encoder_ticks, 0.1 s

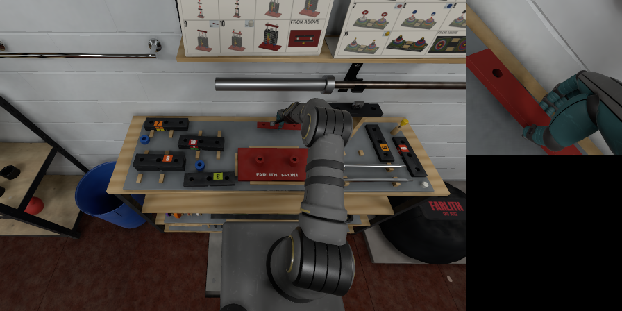R joints 11 64 3 72 29 9 -40, 654 -53 48, 1 0 -100, 100 3 1, 23, tips 15 21 104, 15 57 105, 4 57 105. Torso joints 588. Base. Head 0 57. Camera 12 160 787, 54 0 -84, 0 -100 0
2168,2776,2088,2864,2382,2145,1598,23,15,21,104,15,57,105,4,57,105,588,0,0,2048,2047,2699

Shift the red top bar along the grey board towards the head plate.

2246,2751,2139,2867,2357,2181,1534,8,16,59,86,17,30,94,4,43,99,589,0,0,2048,2046,2698
